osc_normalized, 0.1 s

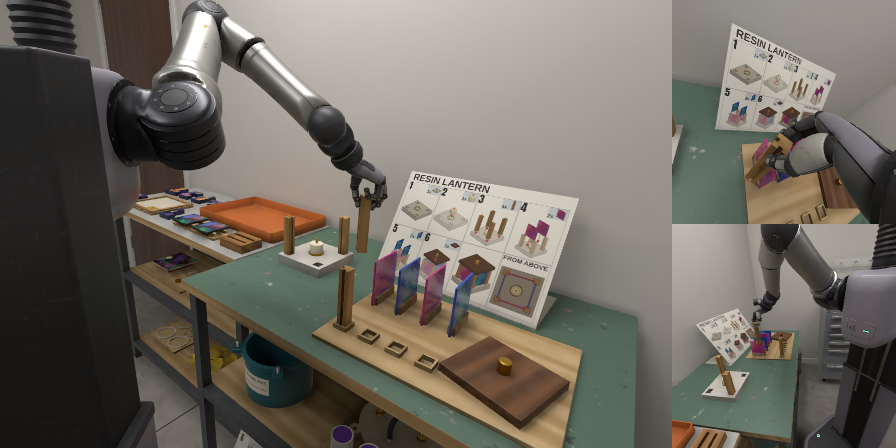R 288 -460 238, 31 3 -95, 11 -99 1, 17, tips 13 26 105, 18 57 107, 4 55 107, -9 34 56. Base. Camera -489 -350 438, 95 -6 -31, -5 -100 4

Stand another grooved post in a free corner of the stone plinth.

[0.125, 0.077, -0.052, 0.000, -0.002, -0.173, 0.94, 0.000, 0.000, 0.000, 0.000, 0.000, 0.000, 0.000, 0.000, 0.000, 0.000, 0.000, 0.000, 0.000, 0.000, 0.000]
